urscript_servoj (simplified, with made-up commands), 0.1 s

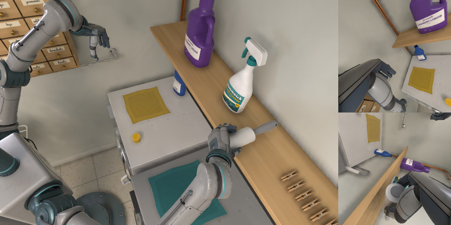R joints 128 76 95 70 -51 -80 -69, 585 -518 499, 80 -38 -46, 42 91 -1, 44, tips 16 16 122, 21 74 123, 4 75 123, -12 68 119, -27 70 107. L joints 144 6 85 44 -30 -143 112, 528 61 576, 1 -1 -100, -90 -43 0, 70, tips 15 -5 122, 21 -90 122, 4 -90 123, -12 -91 119, -28 -91 104. Torso joints 811. Camera 200 -546 1056, 47 37 -80, 66 -75 5
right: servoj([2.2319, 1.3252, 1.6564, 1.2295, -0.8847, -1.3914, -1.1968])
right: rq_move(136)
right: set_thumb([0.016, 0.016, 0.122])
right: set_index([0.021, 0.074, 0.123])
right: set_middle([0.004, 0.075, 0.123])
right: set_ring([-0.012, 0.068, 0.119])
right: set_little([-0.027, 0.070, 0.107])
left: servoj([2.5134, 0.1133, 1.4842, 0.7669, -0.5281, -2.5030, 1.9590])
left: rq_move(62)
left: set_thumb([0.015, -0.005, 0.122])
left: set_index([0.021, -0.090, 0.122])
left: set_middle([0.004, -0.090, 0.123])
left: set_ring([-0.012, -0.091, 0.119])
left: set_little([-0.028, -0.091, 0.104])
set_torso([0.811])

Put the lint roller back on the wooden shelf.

right: servoj([2.2053, 1.2641, 1.6453, 1.1085, -0.8546, -1.3738, -1.2896])
right: rq_move(176)
right: set_thumb([0.018, 0.058, 0.105])
right: set_index([0.021, 0.050, 0.117])
right: set_middle([0.005, 0.058, 0.117])
right: set_ring([-0.011, 0.064, 0.118])
left: servoj([2.5149, 0.1156, 1.4837, 0.7694, -0.5249, -2.5045, 1.9608])
left: rq_move(61)
left: set_thumb([0.015, -0.004, 0.122])
left: set_middle([0.004, -0.091, 0.123])
left: set_little([-0.028, -0.091, 0.103])
